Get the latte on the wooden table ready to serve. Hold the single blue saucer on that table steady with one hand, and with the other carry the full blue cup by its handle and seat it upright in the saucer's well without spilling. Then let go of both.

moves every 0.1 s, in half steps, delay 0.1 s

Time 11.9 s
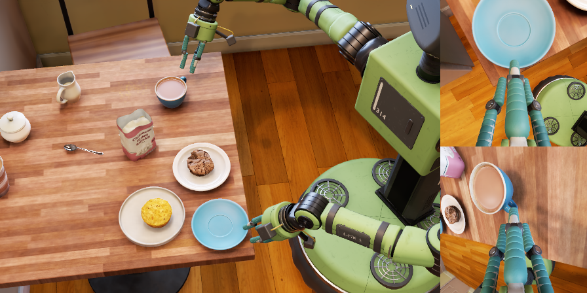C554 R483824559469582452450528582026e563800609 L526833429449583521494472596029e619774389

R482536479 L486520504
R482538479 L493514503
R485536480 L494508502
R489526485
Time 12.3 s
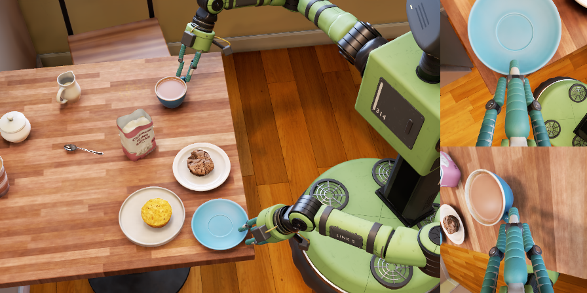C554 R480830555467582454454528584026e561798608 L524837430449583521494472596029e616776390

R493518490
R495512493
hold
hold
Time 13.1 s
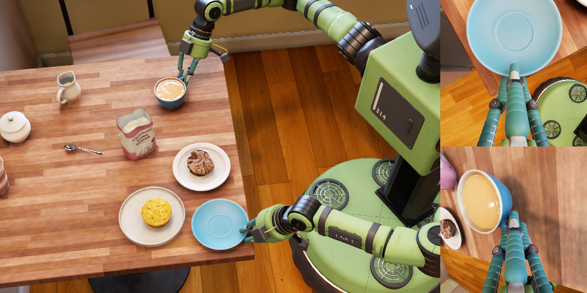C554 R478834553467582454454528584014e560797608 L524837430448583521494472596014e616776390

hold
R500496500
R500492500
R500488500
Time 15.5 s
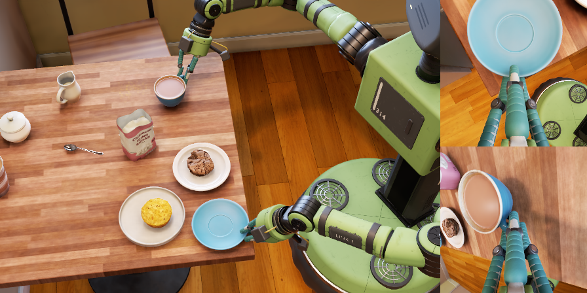C554 R478831553466582453454529584014e560797608 L524837430448583522494471596013e616776390

R502490495
R504482490
R508470477497498503500
R513464464497496503500
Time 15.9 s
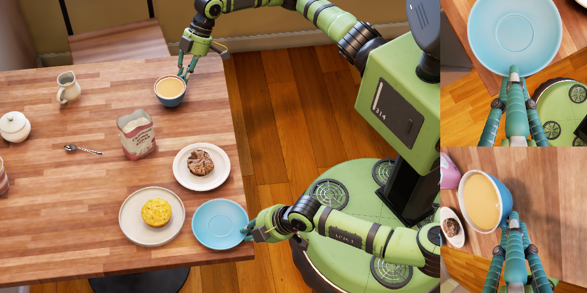C554 R478831552466582453454529584014e560797608 L524837430448583522494471596013e616776390

R520458444495494504500
R526456424493494505500
R531460409493494505500
R534466401495494504500
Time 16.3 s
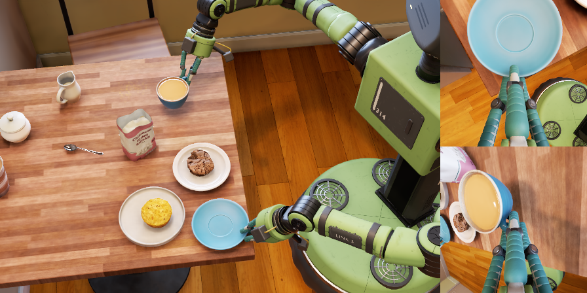C554 R481824544466581451451529582014e558795607 L524837430448583522494471596013e616776390

R536470396496494502500
R536474396498494501500
R537478393498494501500
R535484394496492502500
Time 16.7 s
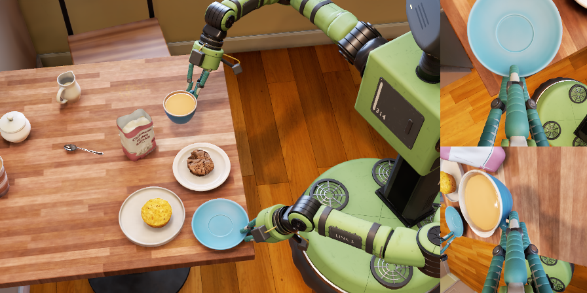C554 R487819526467580449448529580014e553788605 L524837430448583522494471596013e616776390

R537488393496492502500
R535490394496494502500e456434447
R537492393498494501500e455434441
R536494391496494502500e456438432
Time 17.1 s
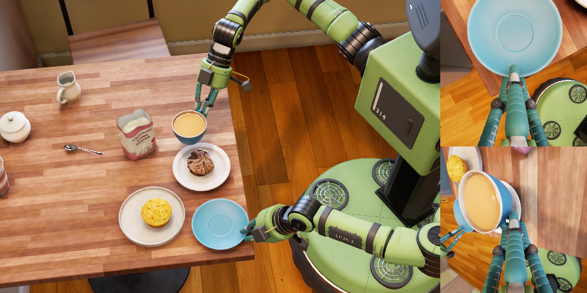C554 R494817507469580448445529578014e546775597 L524837430448583522494471596013e616776390

R536498391496494502500e457440425
R535500392496494502500e460442417
R535504392496494502500e462450410
R533508395496492502500e465460406
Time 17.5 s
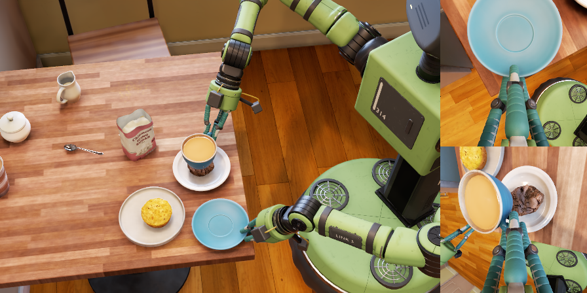C554 R501818485471580447442529576014e536761580 L524837430448583522494471596013e616776390

R533514395e468468403
R532518395496494502500e470476400
R531524400496494502500e474484398
R530530407496492502500e477496405
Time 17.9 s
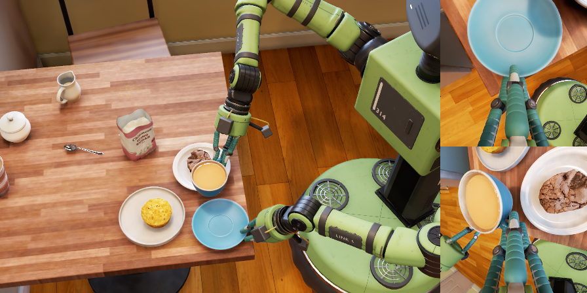C554 R507820469473580446439530574014e532756567 L524837430448583522494471596013e616776390

R524534423e482506421
R516536441496496502500
R508528462
R502520480496498502500
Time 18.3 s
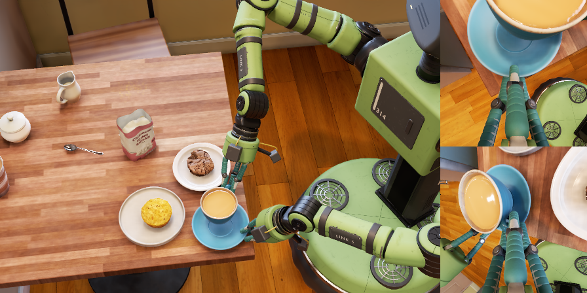C554 R512828454475580445436530571014e528756549 L524837430448583522495471596013e616776390

R499508492
hold
hold
hold
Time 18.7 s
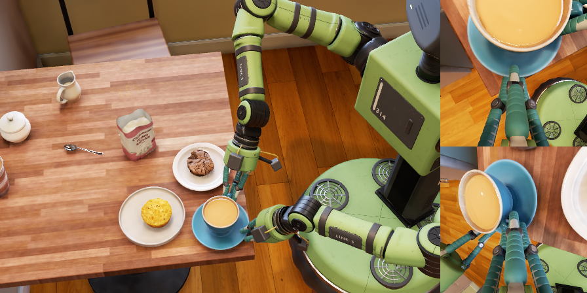C554 R512830452476579444436530571014e528757548 L524837430448583522495471596013e616776390

hold
hold
hold
R498496501
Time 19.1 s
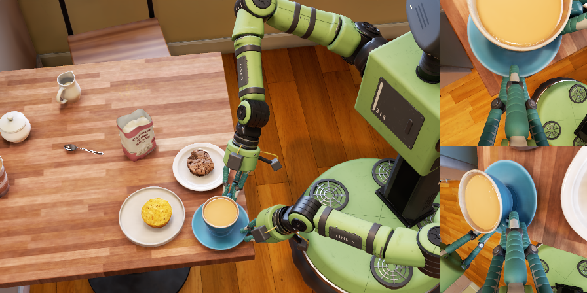C554 R512830452476579444436530571014e528757548 L524837430448583522495471596013e616776390

hold
hold
hold
R499502498
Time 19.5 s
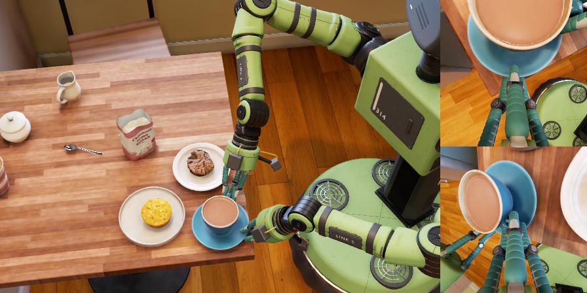C554 R512830452476579444436530571014e528757548 L524837430448583522495471596013e616776390

R501506497501500502500
R501512497
R502510499
R500510500500500500500
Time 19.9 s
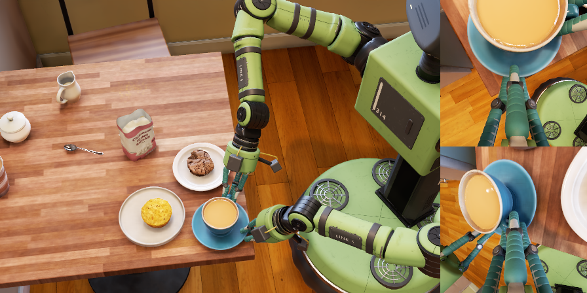C554 R512831451475580445436529571014e528757547 L524837430448583522495471596013e616776390

R502506499
hold
hold
hold
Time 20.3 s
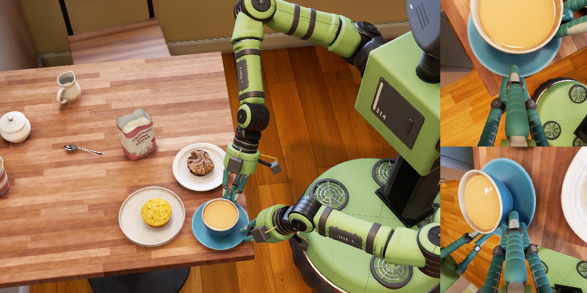C554 R512832451475580445436529571014e527758547 L524837430448583522494471596013e616776390

hold
hold
hold
hold
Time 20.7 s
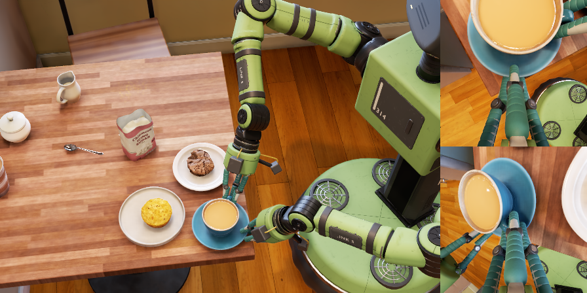C554 R512832451475580445436529571014e527758547 L524837430448583522494471596013e616776390

hold
hold
hold
hold
